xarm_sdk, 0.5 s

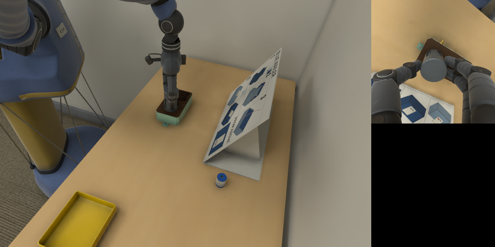R 583 -364 119, 0 0 -100, 0 100 0, 47, tips 0 -36 177, 15 34 178, -15 35 178. Base. Camera 524 -1115 686, 12 71 -69, 99 -12 5
arm.set_servo_cartesian([583.3, -364.1, 119.0, -179.9, 0.1, -180.0])
arm.set_gripper_position(265)
arm.move_thumb(0.0, -35.8, 176.7)
arm.move_index(15.2, 33.5, 178.2)
arm.move_middle(-15.2, 34.8, 178.3)
base.move(0.0, 0.0, 0.0)

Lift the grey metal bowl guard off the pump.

arm.set_servo_cartesian([582.8, -364.7, 132.9, -179.9, 0.1, -180.0])
arm.set_gripper_position(173)
arm.move_thumb(0.0, -19.9, 172.1)
arm.move_index(15.2, 22.5, 174.7)
arm.move_middle(-15.2, 21.8, 175.0)
